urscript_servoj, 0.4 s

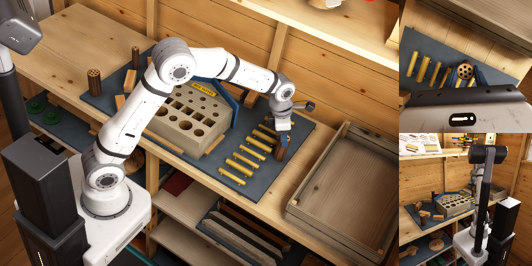R joints 35 25 95 -8 46 29, 534 -360 991, 14 -22 -96, -86 -51 -1, 39. Torso joints 441. Base. Camera -523 -658 2049, 60 36 -71, 58 -81 9
servoj([0.6111, 0.4311, 1.6637, -0.1433, 0.8050, 0.5098])
rq_move(166)
set_torso([0.441])
set_base([0.000, 0.000, 0.0000])

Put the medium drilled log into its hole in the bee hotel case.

servoj([0.5948, 0.3656, 1.6438, -0.1358, 0.8921, 0.5028])
rq_move(255)
set_base([0.000, 0.000, -0.0005])
